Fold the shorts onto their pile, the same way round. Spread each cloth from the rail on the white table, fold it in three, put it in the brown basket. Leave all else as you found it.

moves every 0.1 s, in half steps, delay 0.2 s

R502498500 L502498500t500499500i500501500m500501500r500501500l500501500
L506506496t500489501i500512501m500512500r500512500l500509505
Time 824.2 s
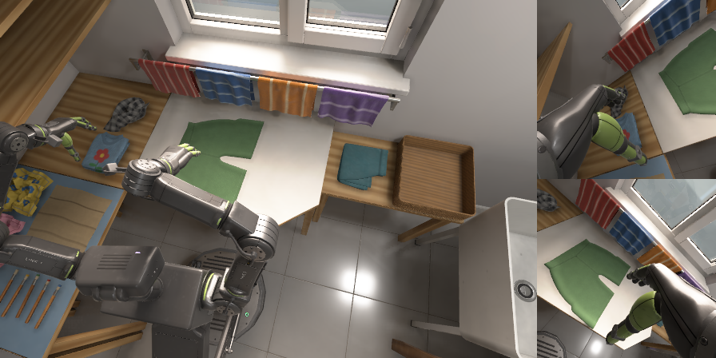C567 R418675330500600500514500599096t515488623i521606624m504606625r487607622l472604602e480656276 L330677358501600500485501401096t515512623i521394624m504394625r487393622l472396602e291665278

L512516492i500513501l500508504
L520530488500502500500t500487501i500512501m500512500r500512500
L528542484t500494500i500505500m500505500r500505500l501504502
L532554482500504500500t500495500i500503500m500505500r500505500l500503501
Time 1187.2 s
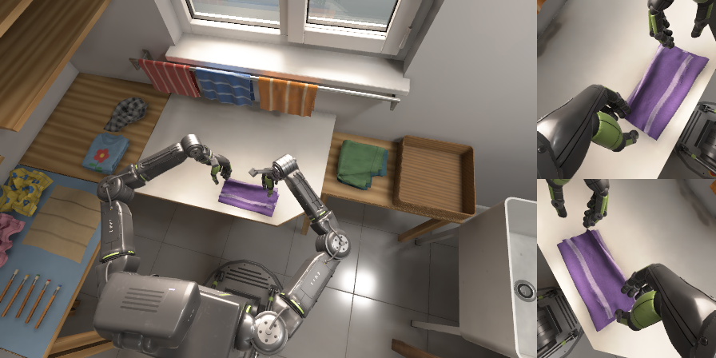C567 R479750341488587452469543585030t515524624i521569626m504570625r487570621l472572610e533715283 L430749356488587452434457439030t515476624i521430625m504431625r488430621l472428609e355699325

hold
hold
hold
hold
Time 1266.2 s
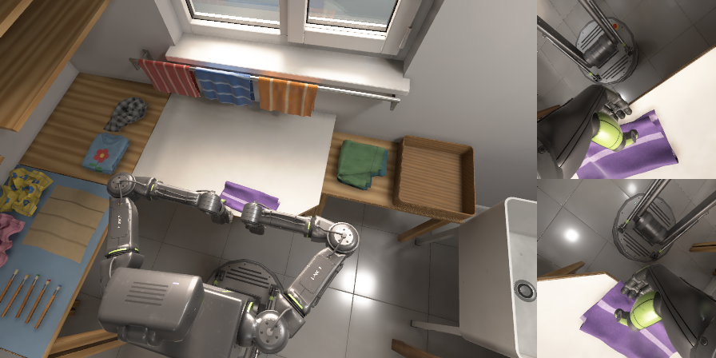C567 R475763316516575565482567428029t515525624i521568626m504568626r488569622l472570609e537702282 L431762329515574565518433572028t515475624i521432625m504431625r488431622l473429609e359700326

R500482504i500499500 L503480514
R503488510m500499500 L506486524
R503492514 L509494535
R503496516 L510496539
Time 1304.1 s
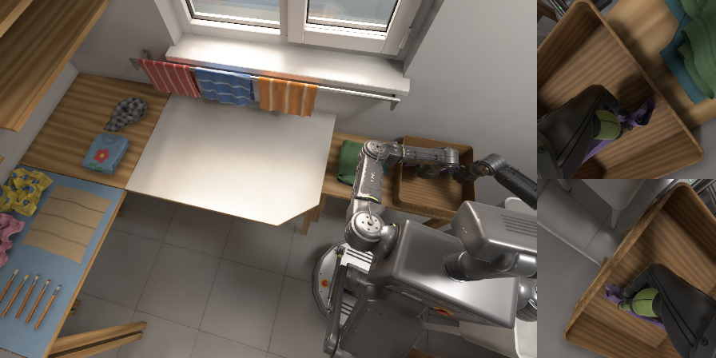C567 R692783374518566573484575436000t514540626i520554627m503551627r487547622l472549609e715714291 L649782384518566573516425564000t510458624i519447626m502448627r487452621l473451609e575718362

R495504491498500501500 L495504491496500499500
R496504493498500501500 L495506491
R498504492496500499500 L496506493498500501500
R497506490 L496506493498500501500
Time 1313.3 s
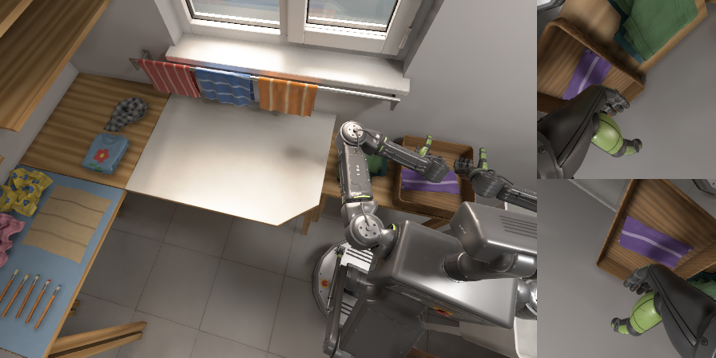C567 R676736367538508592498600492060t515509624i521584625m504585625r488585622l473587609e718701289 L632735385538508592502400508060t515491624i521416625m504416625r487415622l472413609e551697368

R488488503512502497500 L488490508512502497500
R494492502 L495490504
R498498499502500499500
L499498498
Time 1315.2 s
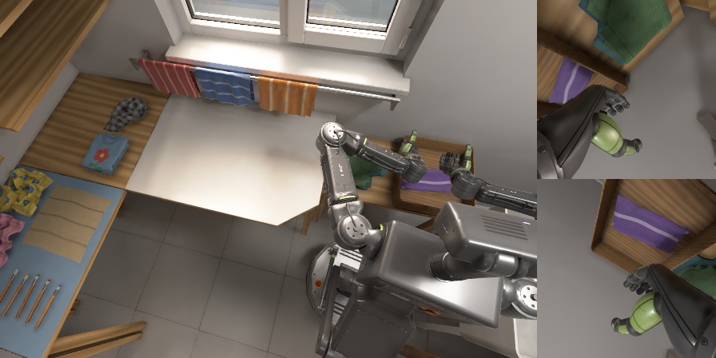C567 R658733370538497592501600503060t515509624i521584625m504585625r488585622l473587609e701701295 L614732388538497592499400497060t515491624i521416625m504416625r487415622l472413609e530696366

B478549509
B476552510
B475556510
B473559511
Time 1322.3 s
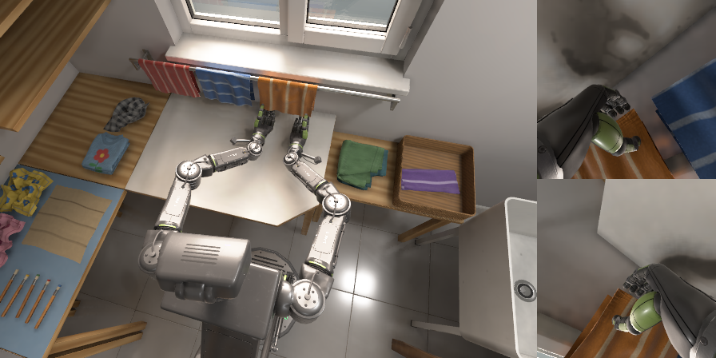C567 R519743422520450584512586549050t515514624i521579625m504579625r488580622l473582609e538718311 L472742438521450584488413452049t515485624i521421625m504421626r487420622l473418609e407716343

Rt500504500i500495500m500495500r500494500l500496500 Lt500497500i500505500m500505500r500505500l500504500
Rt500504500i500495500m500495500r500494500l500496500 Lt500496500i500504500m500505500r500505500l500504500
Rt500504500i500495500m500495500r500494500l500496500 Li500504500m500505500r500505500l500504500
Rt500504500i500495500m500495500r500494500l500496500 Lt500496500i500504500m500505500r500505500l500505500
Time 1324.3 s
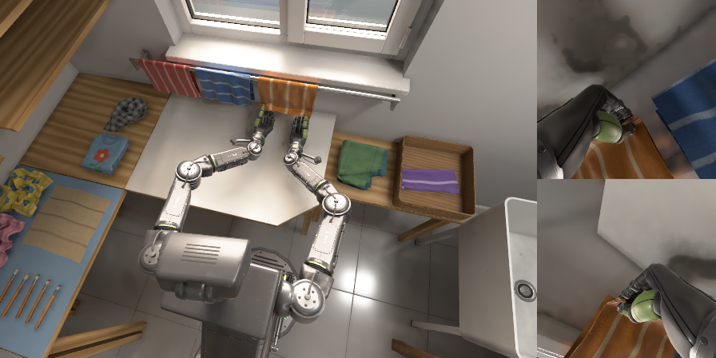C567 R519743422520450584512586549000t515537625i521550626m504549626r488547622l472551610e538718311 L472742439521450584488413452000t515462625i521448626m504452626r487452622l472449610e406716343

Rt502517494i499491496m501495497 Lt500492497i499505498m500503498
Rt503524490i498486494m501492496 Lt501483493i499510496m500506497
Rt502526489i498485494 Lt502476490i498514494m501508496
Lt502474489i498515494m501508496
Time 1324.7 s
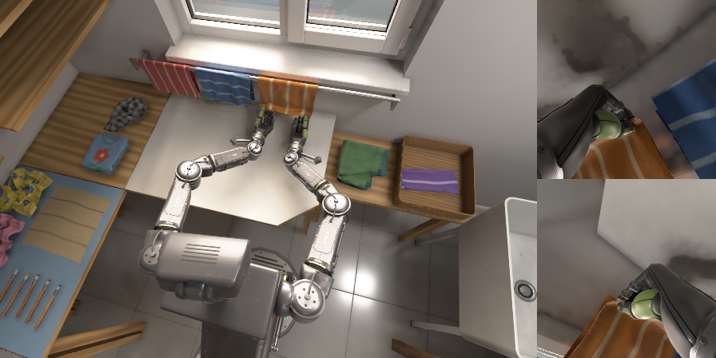C567 R519743422520450584512586549000t515538626i521550626m504548626r487547622l472549610e538718311 L472742439521450584488413452000t515461626i522449626m504451626r487453622l472451610e406716343

Li498514494
R500498498 Lt503476490
hold
hold
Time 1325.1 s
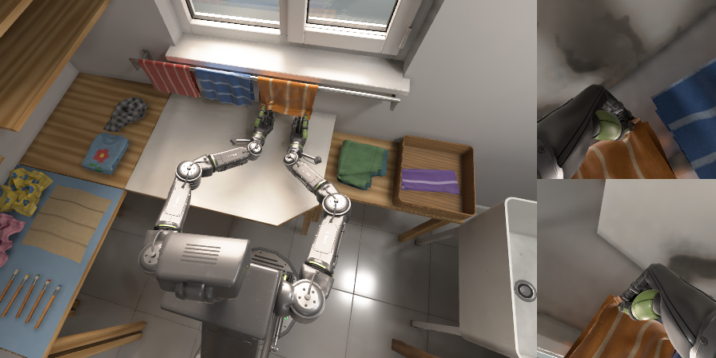C567 R519743422520450584512586549000t514539625i518550625m504547626r487547622l472549610e538718311 L471742439521450584488413451000t515460625i521451625m504452626r487453622l472451610e407716343

hold
R500496498
hold
hold
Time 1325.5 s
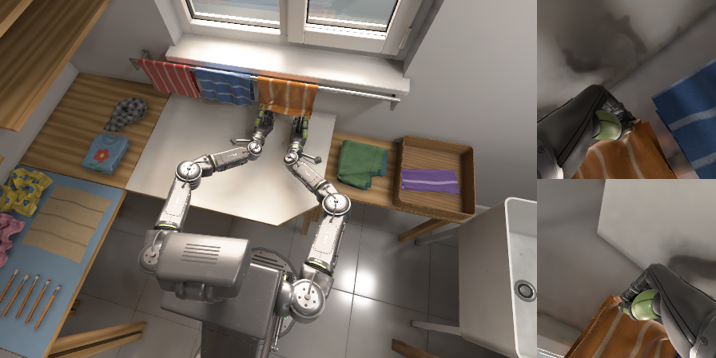C567 R519744422520450584512586549000t514539625i518550625m504547626r487547622l472549610e538718311 L472742438521450584488413452000t515460625i522451625m504452626r487453622l472451610e407716343

hold
hold
R497492490 L497492490498498500500
R496488482498500500500 L494488480
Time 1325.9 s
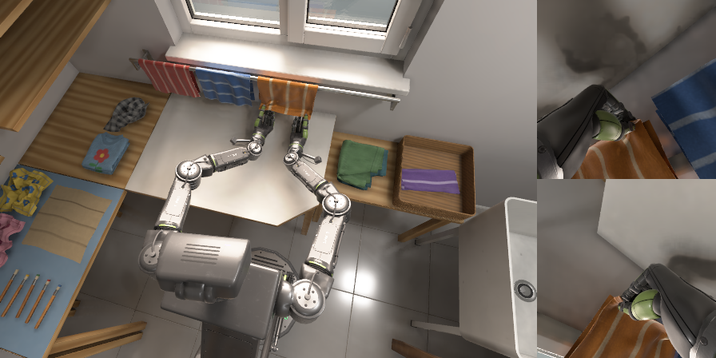C567 R520743422520450584512586549000t514539625i518550625m504547626r487547622l472549610e538718311 L472742438521450584488413452000t515460625i522451625m504452626r487453622l472451610e407716343

R496480474496500502500 L493480471498500500500
R493474469496500502500 L493476465496500500500e474476506
R493468465496502500500 L490470463496500500500
R493466465496502500500 L490468461496500500500
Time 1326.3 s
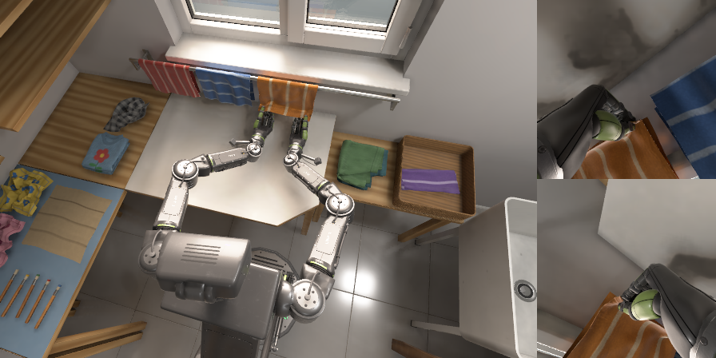C567 R518741418520452585511588547000t514539625i518550625m504547626r487547622l472549610e543715309 L471739434520452585488412453000t514460625i522451625m504452626r487453622l472451610e401712344

R491462465496500500500 L490464463496500500500
R491462465494500503500 L490462463494500503500
R493460469494500503500 L493462465494500503500
R493460469496500500500 L493458467496500500500
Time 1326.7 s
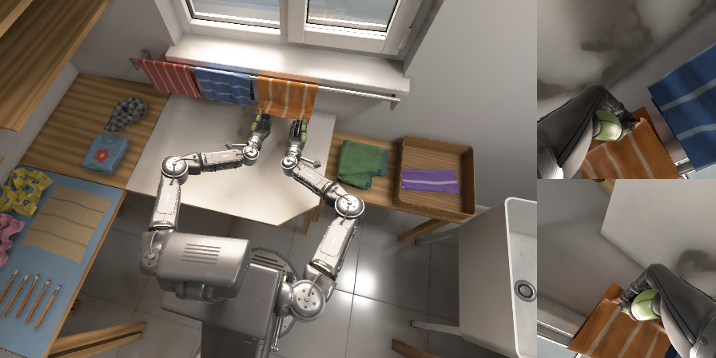C567 R517734411521455587510589543000t514539625i518550625m504547626r488547622l472549610e549710307 L469733426521456587489410457000t514460625i522452625m504453626r487453622l472451610e394706345

R493458471496502500500e514468495 L493458469496498500500
R491456471496502502500 L491456469494498501500
R494458474496500500500 L493456472496500500500
R496462478496500500500 L494460476496500500500
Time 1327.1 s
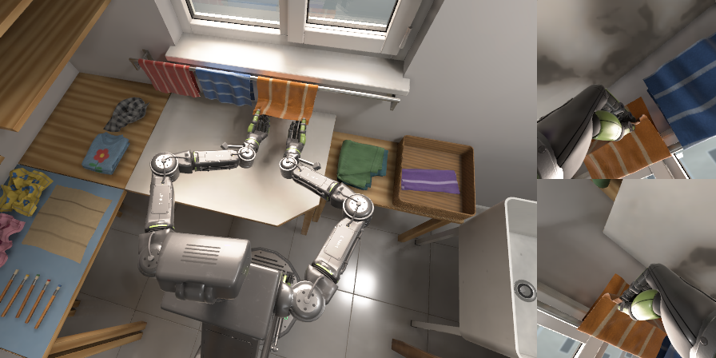C567 R515725404522459589510591540000t514539625i518550625m504547626r488547622l472549610e553703305 L467724419521460589490408461000t514460625i522452625m504453626r487453622l472451610e389699345

R495468484496500500500 L496470482
R497478488 L499476488498500500500
R499488494 L497488494
R500494496
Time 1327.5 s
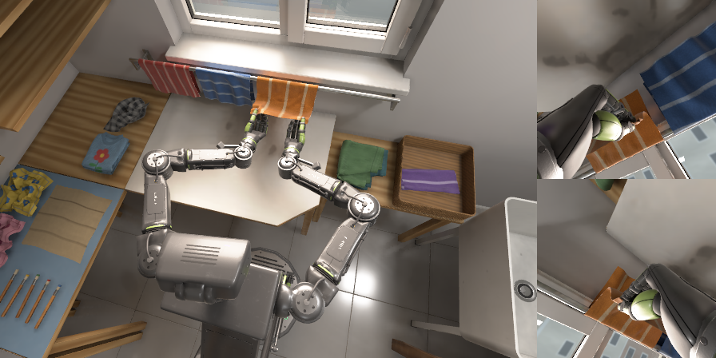C567 R514718400522462590509593537000t514539625i518550625m504547626r488547622l472549610e555699304 L466717414521463590491407464000t514460625i522452625m504453626r487453622l472451610e387695344

hold
hold
hold
R500488496500500502500 L499486494
R497476492498500502500 L499476492
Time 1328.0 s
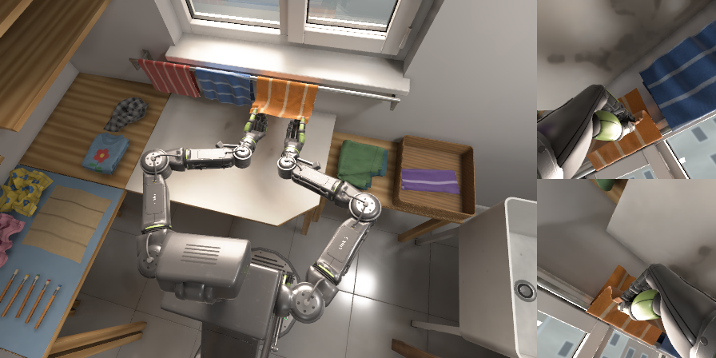C567 R514718400522462590509593537000t514539625i518550625m504547626r488547622l472549610e555699304 L466716414521463590491407464000t514460625i522452625m504453625r487453622l472451610e386695344

R497462488 L497462488498500502500
R497452484498500500500 L497454484
R496444482498500500500 L497444484498500500500e493462495
R496442482496500500500 L496440482498500500500
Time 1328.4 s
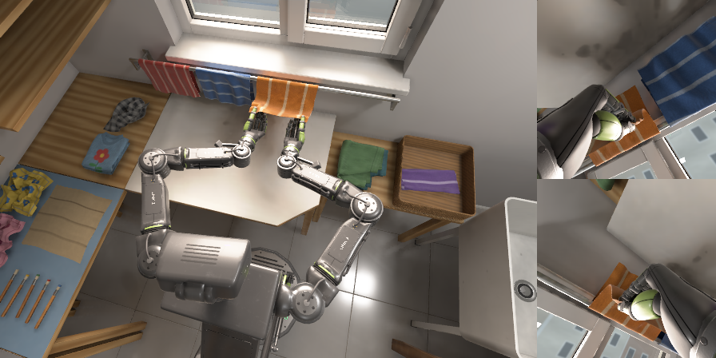C567 R514713399522463590508593536000t514538625i518549625m504547626r488547622l472549610e556696304 L466712413522464591491407465000t514460625i522452625m504453625r487453622l472451610e385692344

R496438482 L496438482498500502500
R496438482498500502500 L496440482
R497438484498500502500 L497438484498500500500
R497438484496500500500 L497438486496500500500
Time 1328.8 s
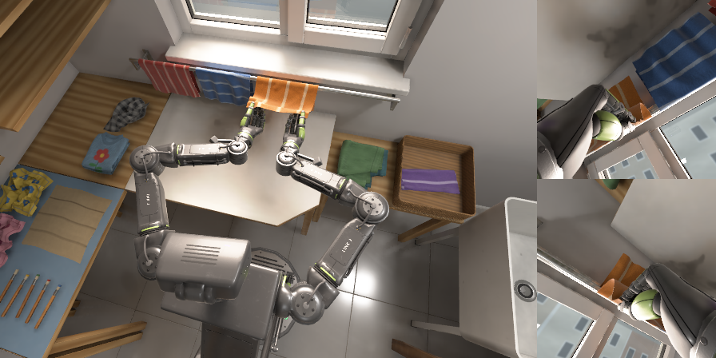C567 R513700395522466591508594533000t514538625i518549625m504547626r488547622l472549610e557687302 L465698409522466591492406466000t514460625i522452625m504453625r487453622l472451610e383682342

R497438484 L497436486
R497438484498500500500e497462492 L497438484498500500500
R497438486498500502500e495462492 L497438484498500500500
R497436486 L497438486498498502500
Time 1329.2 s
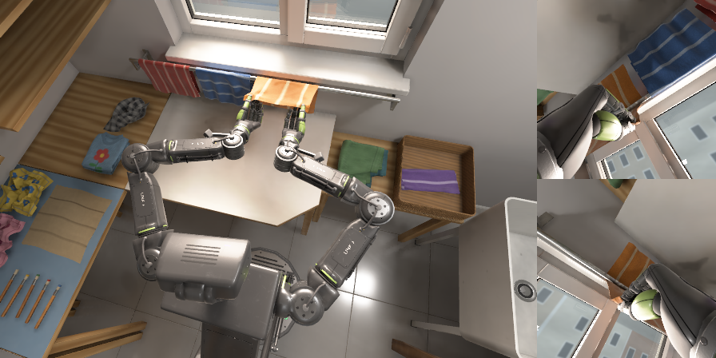C567 R512687392522468592507595531000t514538625i518549625m504547626r488547622l472549610e557680300 L464685406523468592492405469000t514460625i522452625m504453625r487453622l472451610e382675340

R497438484498500500500 L497438486
R497436484498500500500 L499438486498500500500
R497438486498500500500 L497438488
R497438488498500500500 L497438488498500500500
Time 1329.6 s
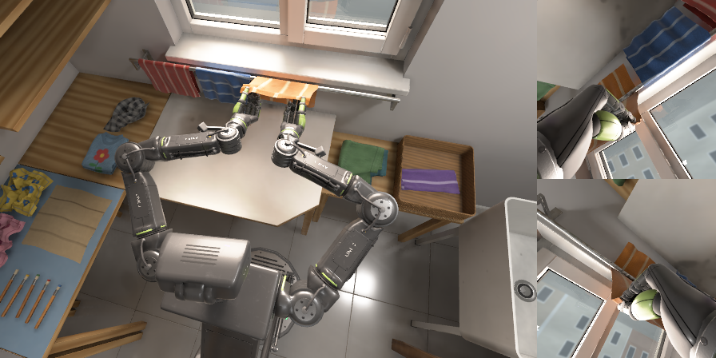C567 R512673389522470593507595529000t514538625i518549625m504547626r488547622l472549610e556672298 L463672403522469593493405470000t514460625i522452625m504453625r487453622l472451610e382668337

R497438486498500500500 L497436488496500500500
R497436486498500502500 L497436486
R497438486 L497436486498500500500
R497438488498500500500 L499438488e511468485
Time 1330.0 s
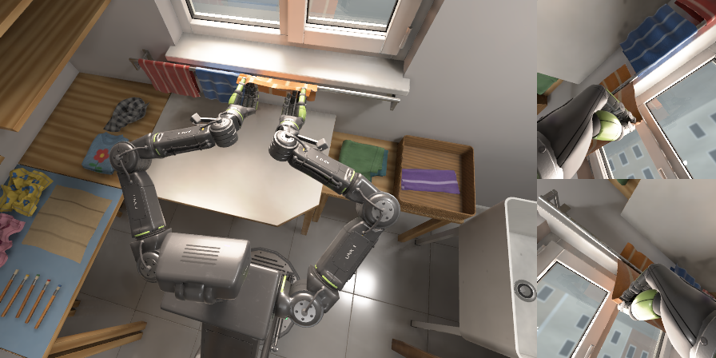C567 R511660387522472593506596528000t514538625i518549625m504547626r488547622l472549610e554666297 L463659401523472593493404473000t514460625i522452625m504453625r487453622l472451610e383662335

R499442490 L499442490498500502500
R499448490498500500500 L497448492
R499460492 L497460492
R497470494 L499472494
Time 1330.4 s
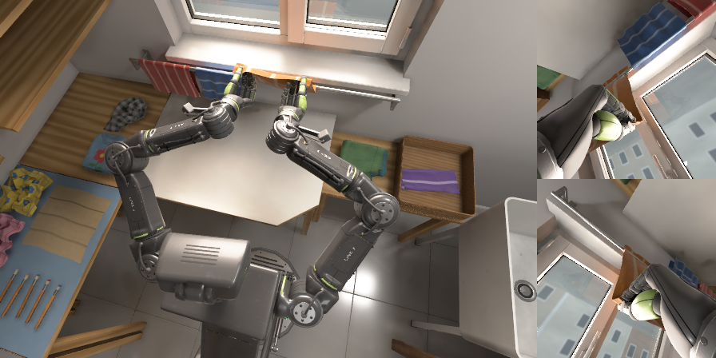C567 R511647385523473594506596526000t514538625i518549625m504547626r488547622l472549610e551660295 L463646399523474594494404474000t514460625i522452625m504453625r487453622l472451610e385656332

R500484496 L500484496
hold
hold
R500498496
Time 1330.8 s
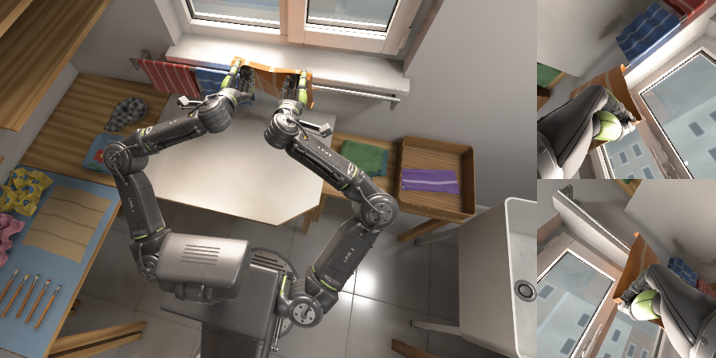C567 R510643384523474594506597526000t514538625i518549625m504547626r488547622l472549610e550659295 L462641398523474594494404474000t514460625i522452625m504453625r487453622l472451610e386655331

hold
hold
hold
hold
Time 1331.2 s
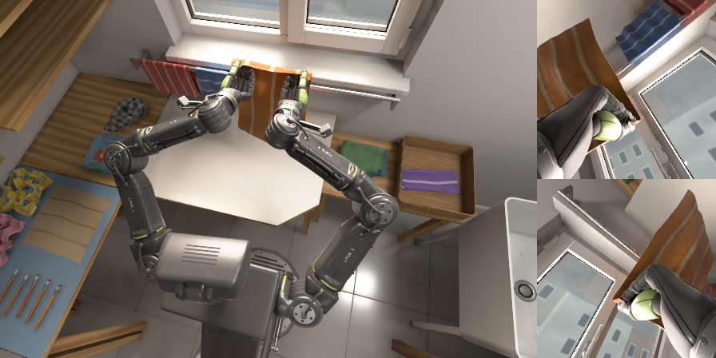C567 R510643384523474594506596526000t514538625i518549625m504547626r488547622l472549610e550659295 L462641398523474594494404474000t514460625i522452625m504453625r487453622l472451610e386655331

B494505500
B483515500
R491494493500500500500 L491494491500498498500 B471524500
B464530500
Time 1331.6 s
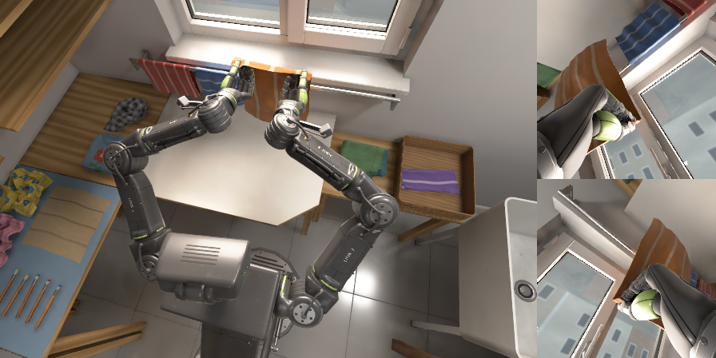C567 R510644384523474594505597525000t514538625i518549625m504547626r488547622l472549610e547658292 L462642398523474594495403475000t514460625i522452625m504453625r487453622l472451610e382655329

L485492489 B463531500
B468528499
B479519499
B491508500
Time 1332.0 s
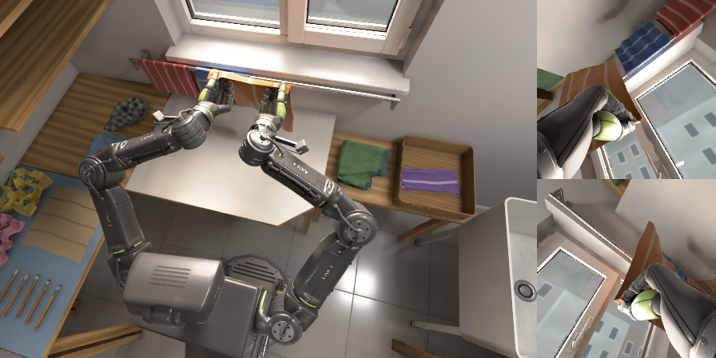C567 R491641369522473594506596526000t514538625i518549625m504547626r488547622l472549610e530658281 L443640383522473594493404474000t514460625i522452625m504453625r487453622l472451610e366655317

hold
hold
hold
hold
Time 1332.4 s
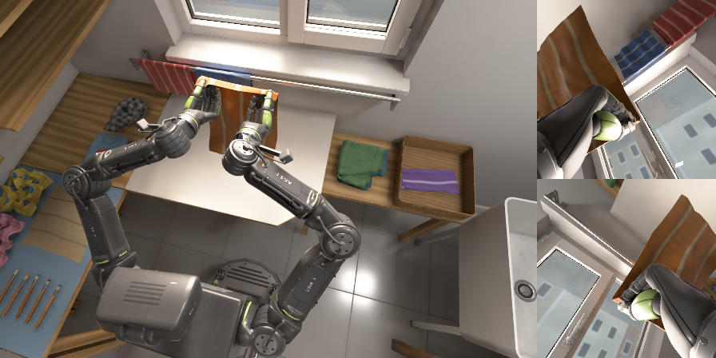C567 R489643368523474594505597525000t514538625i518549625m504547626r488547622l472549610e528659279 L441642382523474594494403475000t514460625i522452625m504453625r487453622l472451610e365655315

hold
hold
hold
hold
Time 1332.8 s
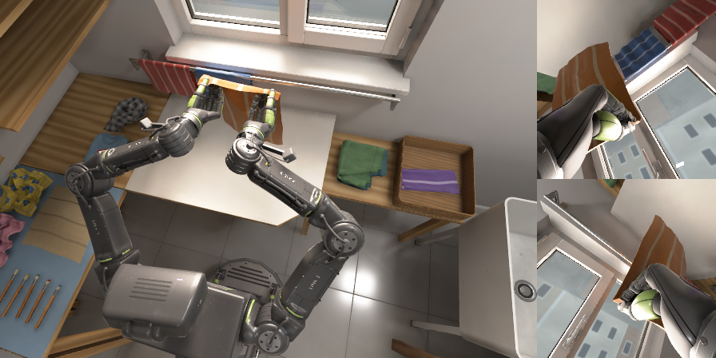C567 R488642368523474594506596526000t514538625i518549625m504547626r488547622l472549610e528658279 L440641382522474594494404474000t514460625i522452625m504453625r487453622l472451610e364655315

hold
hold
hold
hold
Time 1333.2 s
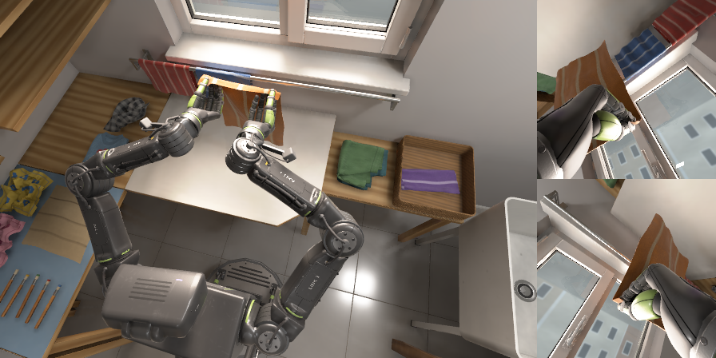C567 R489643368523474594506597525000t514538625i518549625m504547626r488547622l472549610e528658279 L441641382523474594494403475000t514460625i522452625m504453625r487453622l472451610e364655315

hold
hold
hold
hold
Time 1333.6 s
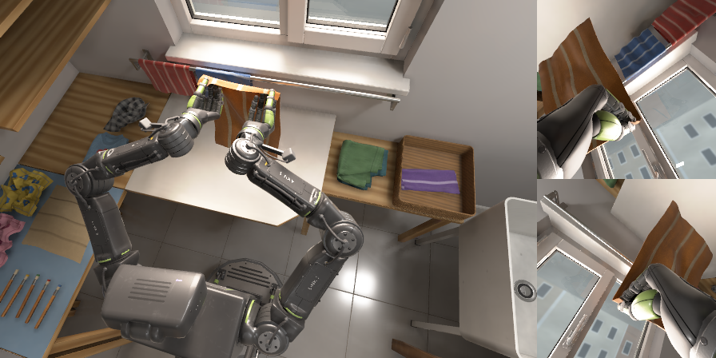C567 R489643368523474594506597525000t514538625i518549625m504547626r488547622l472549610e528658279 L440641382522474594494404474000t514460625i522452625m504453625r487453622l472451610e364655315

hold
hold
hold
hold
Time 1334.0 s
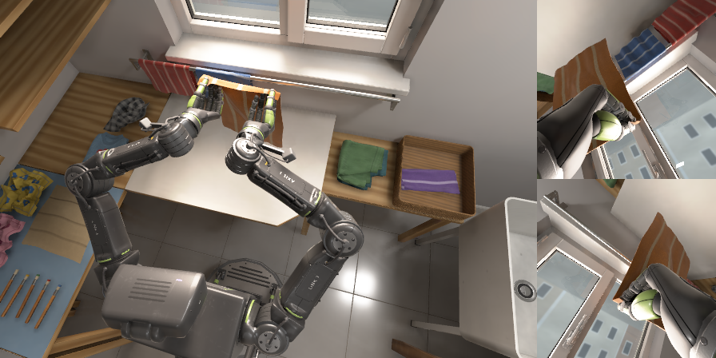C567 R489643368523474594506597525000t514538625i518549625m504547626r488547622l472549610e528658279 L440641382522474594494403474000t514460625i522452625m504453625r487453622l472451610e364655315

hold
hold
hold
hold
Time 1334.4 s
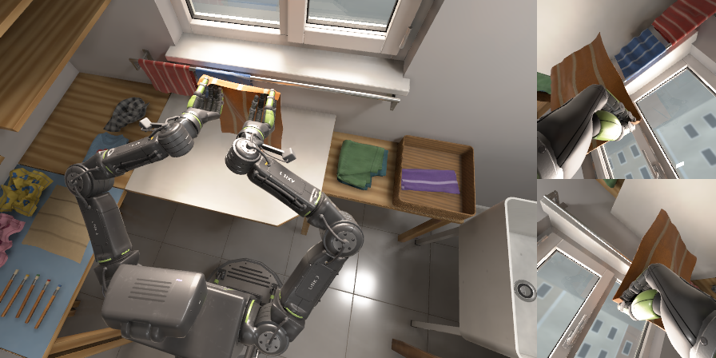C567 R489643368523474594506597525000t514538625i518549625m504547626r488547622l472549610e528658279 L440641382522474594494403474000t514460625i522452625m504453625r487453622l472451610e364655315

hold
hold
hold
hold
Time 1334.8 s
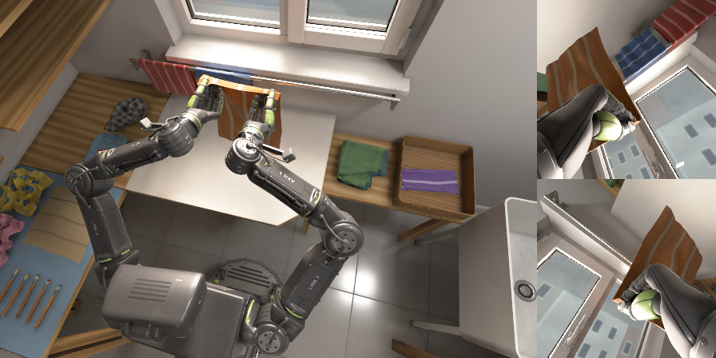C567 R489643368523474594506597525000t514538625i518549625m504547626r488547622l472549610e528658279 L440641382522474594494403474000t514460625i522452625m504453625r487453622l472451610e364655315

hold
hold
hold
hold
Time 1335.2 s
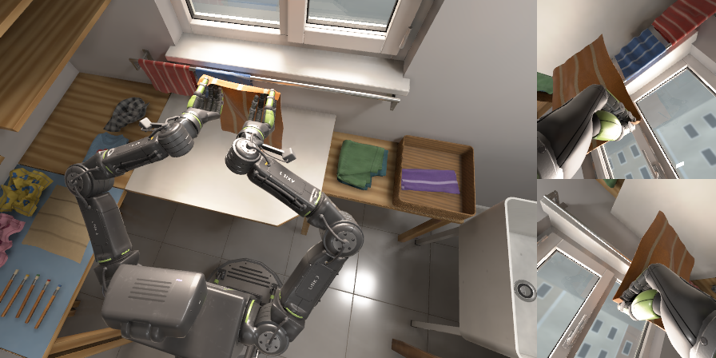C567 R489643368523474594506597525000t514538625i518549625m504547626r488547622l472549610e528658279 L440641382522474594494403474000t514460625i522452625m504453625r487453622l472451610e364655315

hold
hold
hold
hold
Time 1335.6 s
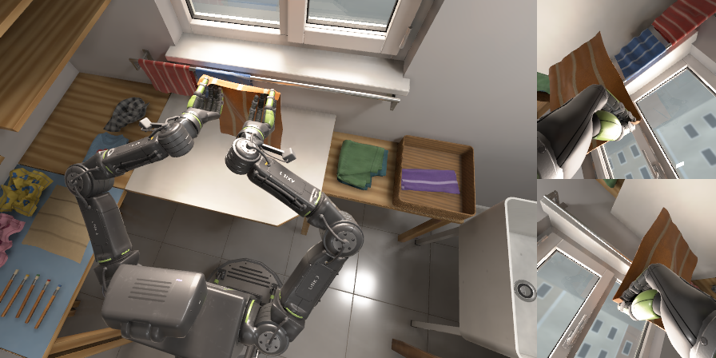C567 R489643368523474594506597525000t514538625i518549625m504547626r488547622l472549610e528658279 L440641382522474594494403474000t514460625i522452625m504453625r487453622l472451610e364655315

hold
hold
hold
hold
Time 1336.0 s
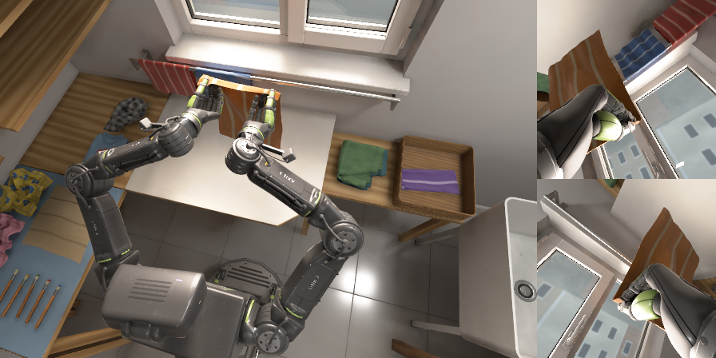C567 R489643368523474594506597525000t514538625i518549625m504547626r488547622l472549610e528658279 L440641382522474594494403474000t514460625i522452625m504453625r487453622l472451610e364655315

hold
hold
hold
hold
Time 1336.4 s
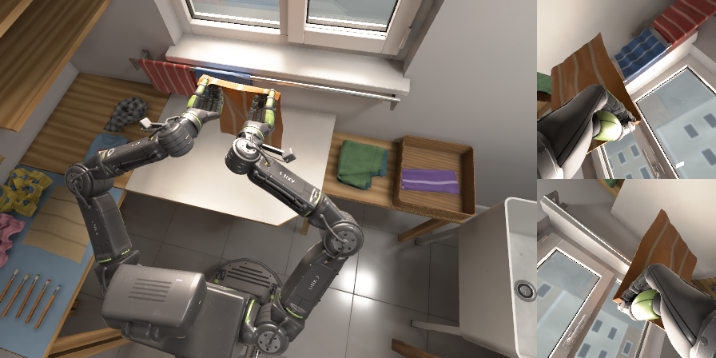C567 R489643368523474594506597525000t514538625i518549625m504547626r488547622l472549610e528658279 L440641382522474594494403474000t514460625i522452625m504453625r487453622l472451610e364655315

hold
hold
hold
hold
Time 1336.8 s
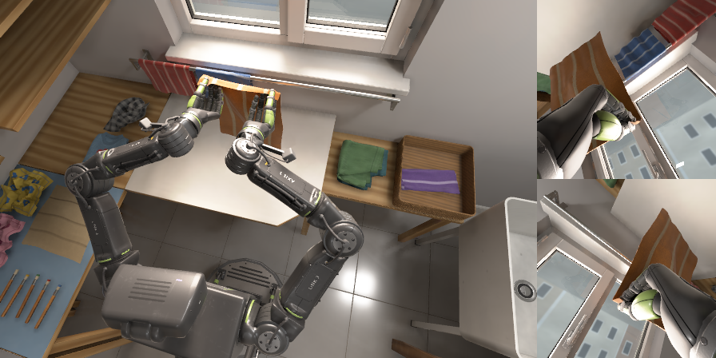C567 R489643368523474594506597525000t514538625i518549625m504547626r488547622l472549610e528658279 L440641382522474594494403474000t514460625i522452625m504453625r487453622l472451610e364655315

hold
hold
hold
R500498498 L500498498
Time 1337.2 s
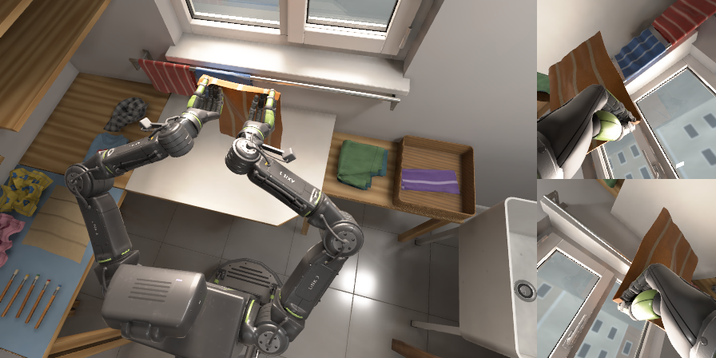C567 R489643368523474594506597525000t514538625i518549625m504547626r488547622l472549610e528658279 L440641382522474594494403474000t514460625i522452625m504453625r487453622l472451610e364655315

R503500508 L501500508
R506504520498500500500 L504504520498500500500
R507510531 L509508531
R508514539498500500500 L512512539498500500500
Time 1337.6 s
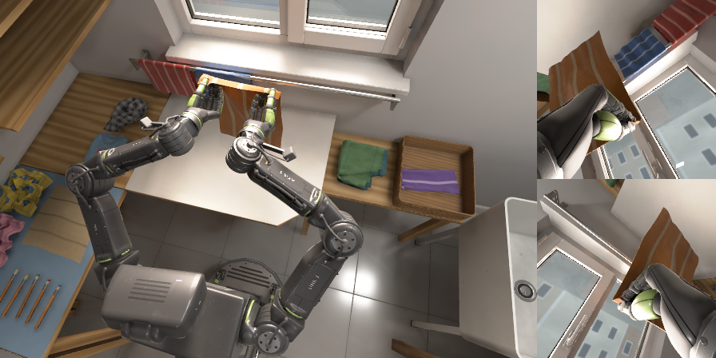C567 R489643370523474594505597525000t514538625i518549625m504547626r488547622l472549610e528659279 L441642384522474594494403475000t514460625i522452625m504453625r487453622l472451610e364655315

R510516545496500500500 L510518545496500502500
R512520547496500500500 L511522549
R510524545498500500500 L512524547496502500500
R510526545498500500500 L512526545496502500500
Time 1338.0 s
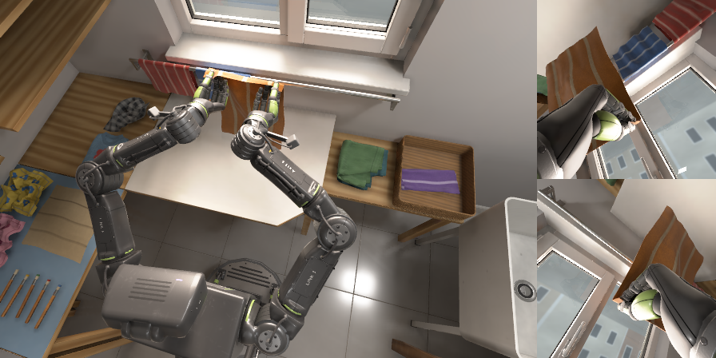C567 R492648381523477595505597522000t514538625i518549625m504547626r488547622l472549610e524662284 L443646395523477595495403477000t514460625i522452625m504453625r487453622l472451610e370658319

R510528541496500500500 L510528539496500500500
R510528537496500500500 L508530537496500500500
R507532533496500500500 L509532535496500502500
R509534531496500500500 L509534533496500502500
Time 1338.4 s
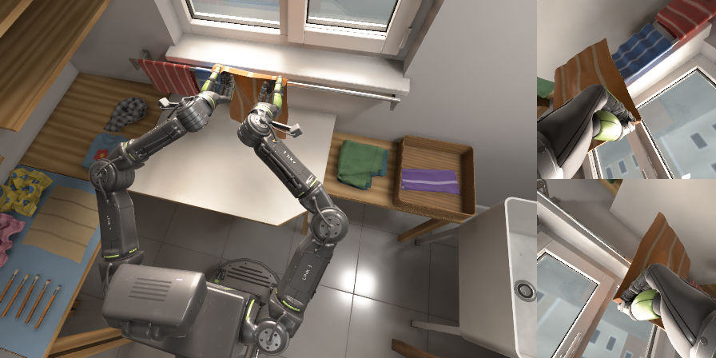C567 R494654391523480595505598519000t514538625i518549625m504547626r488547622l472549610e521666288 L446653405523480595495402481000t514460625i522452625m504453625r487453622l472451610e375662321

R509538533496500502500 L509538531496500500500
R507542533496500502500 L507542531496500500500
R507548531494500501500 L507548529494500503500
R507548527494498501500 L507550527
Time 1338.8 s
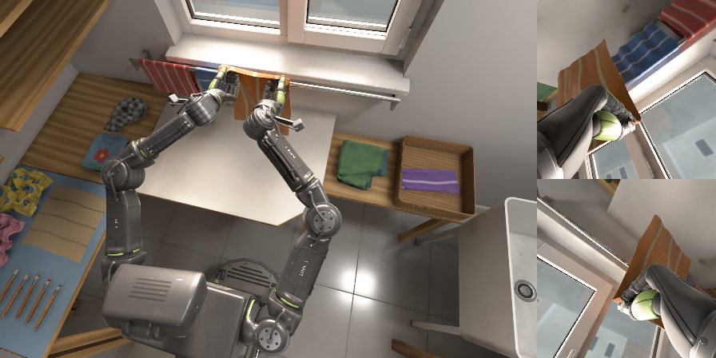C567 R496663399524484596503599516000t514538625i518549625m504547626r488547622l472549610e518670291 L448662413523484596496401484000t514460625i522452625m504453625r487453622l472451610e380667324

R506552522494498501500 L506550524496500500500e517520506
R506552518496500500500 L506550518494500501500
R503550510496500500500 L503550508494500501500
R500550500494500503500 L498550500492500503500
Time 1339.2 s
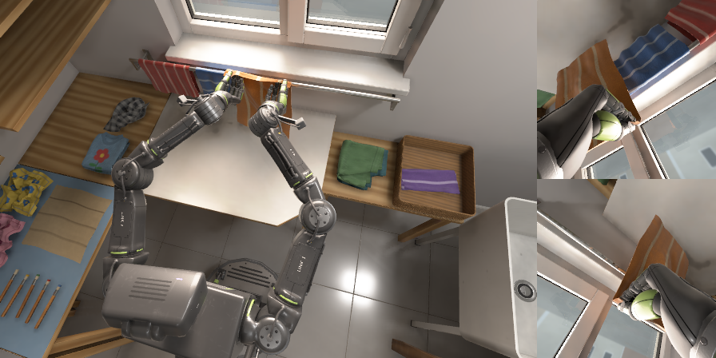C567 R497675405523488596503599512000t514538625i518549625m504547626r488547622l472549610e516676294 L450674419523488597497401488000t514460625i522452625m504453625r487453622l472451610e384672325

R499548490490500503500e506514501 L495548490490500503500
R496548482488500503500e510512499 L494548480490500501500
R493546473490500503500e516516498 L493550473490500501500
R491548469490500503500e520516494 L491548469490500503500
